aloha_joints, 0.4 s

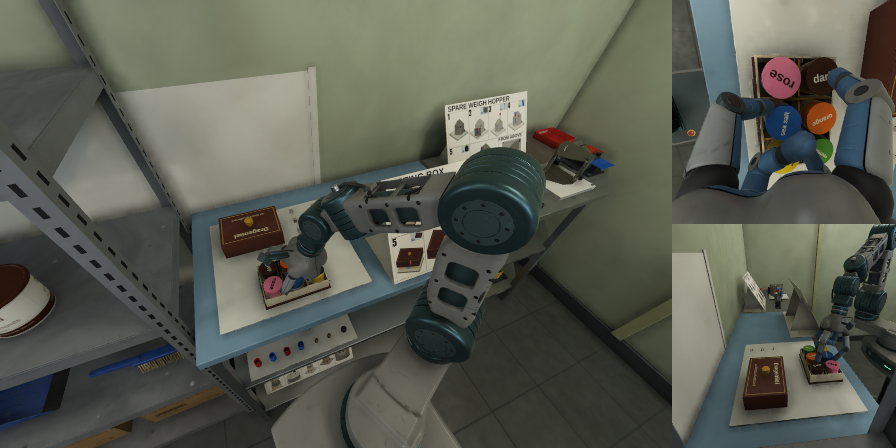R joints 70 -98 -3 133 -4 30 82, 430 30 67, 27 22 -94, 62 -78 0, 43, tips 0 -31 158, 83 0 158, 0 31 159, 24 0 98. Torso joints 576. Base. Camera 27 125 672, 62 -33 -71, -47 -88 1
[1.218, -1.705, -0.049, 2.320, -0.072, 0.518, 1.431, 0.27, 0.000, -0.031, 0.158, 0.083, 0.000, 0.158, 0.000, 0.031, 0.159, 0.024, 0.000, 0.098, 0.576, 0.000, 0.000, 0.000]

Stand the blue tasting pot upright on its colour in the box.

[1.218, -1.704, -0.042, 2.325, -0.071, 0.505, 1.430, 0.29, 0.000, -0.042, 0.157, 0.082, 0.000, 0.157, 0.000, 0.037, 0.159, 0.024, 0.000, 0.099, 0.576, 0.000, 0.000, 0.000]
